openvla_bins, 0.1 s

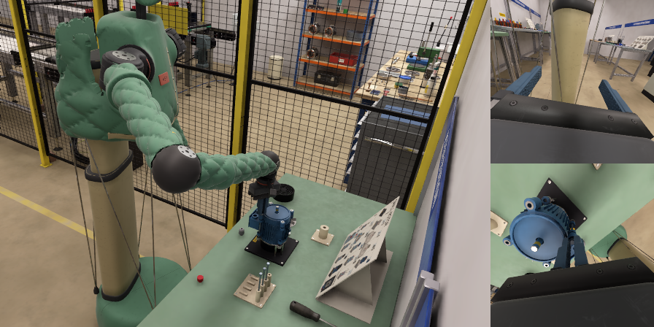R 64 180 1464, -8 88 47, -88 16 -44, 9. L -477 -7 2138, -51 34 -79, -86 -20 47, 110. Base. Camera 1036, 7 -88 -47

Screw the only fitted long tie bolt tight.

128 128 128 125 165 149 0 128 128 128 128 128 128 255 128 128 128
